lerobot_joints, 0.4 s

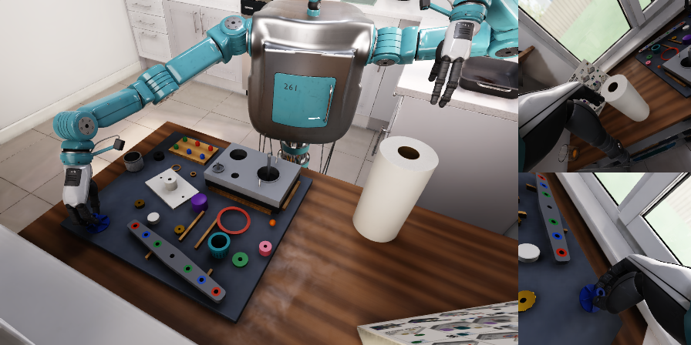R joints 72 42 -33 42 60 -65 -21, 657 -486 54, 0 0 -100, 99 11 0, 11, tips 15 32 124, 24 58 126, 6 58 125. L joints 141 74 -87 125 101 -92 45, 379 288 330, 0 0 -100, -99 17 0, 96, tips 15 12 123, 21 -106 124, 4 -106 125. Torso joints 305. Base. Camera 1066 -28 650, -72 -9 -68, -14 99 2
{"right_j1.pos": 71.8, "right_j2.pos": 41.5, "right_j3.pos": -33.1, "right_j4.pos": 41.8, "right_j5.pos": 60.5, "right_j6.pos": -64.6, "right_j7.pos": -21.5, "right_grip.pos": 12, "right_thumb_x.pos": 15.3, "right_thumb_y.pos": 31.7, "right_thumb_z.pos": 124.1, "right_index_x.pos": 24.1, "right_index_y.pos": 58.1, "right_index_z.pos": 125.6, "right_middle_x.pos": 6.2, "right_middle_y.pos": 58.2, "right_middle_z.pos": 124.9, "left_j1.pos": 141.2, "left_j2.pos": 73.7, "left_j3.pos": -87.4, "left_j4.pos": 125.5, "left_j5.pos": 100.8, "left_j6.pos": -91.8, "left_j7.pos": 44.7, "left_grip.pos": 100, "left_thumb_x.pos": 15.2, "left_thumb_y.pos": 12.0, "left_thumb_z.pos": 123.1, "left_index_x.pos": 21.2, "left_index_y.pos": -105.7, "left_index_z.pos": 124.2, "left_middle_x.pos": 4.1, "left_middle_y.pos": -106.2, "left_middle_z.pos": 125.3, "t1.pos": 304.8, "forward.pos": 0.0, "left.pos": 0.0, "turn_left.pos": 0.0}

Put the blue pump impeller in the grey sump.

{"right_j1.pos": 69.6, "right_j2.pos": 44.3, "right_j3.pos": -32.8, "right_j4.pos": 52.2, "right_j5.pos": 59.9, "right_j6.pos": -68.5, "right_j7.pos": -15.0, "right_grip.pos": 0, "right_thumb_x.pos": 16.2, "right_thumb_y.pos": 47.7, "right_thumb_z.pos": 119.1, "right_index_x.pos": 22.1, "right_index_y.pos": 49.1, "right_index_z.pos": 122.6, "right_middle_x.pos": 6.2, "right_middle_y.pos": 50.2, "right_middle_z.pos": 121.9, "left_j1.pos": 141.2, "left_j2.pos": 73.7, "left_j3.pos": -87.4, "left_j4.pos": 125.5, "left_j5.pos": 100.8, "left_j6.pos": -91.8, "left_j7.pos": 44.7, "left_grip.pos": 100, "left_thumb_x.pos": 15.2, "left_thumb_y.pos": 12.0, "left_thumb_z.pos": 123.1, "left_index_x.pos": 21.2, "left_index_y.pos": -105.7, "left_index_z.pos": 124.2, "left_middle_x.pos": 4.1, "left_middle_y.pos": -106.2, "left_middle_z.pos": 125.3, "t1.pos": 304.9, "forward.pos": 0.0, "left.pos": 0.0, "turn_left.pos": 0.0}
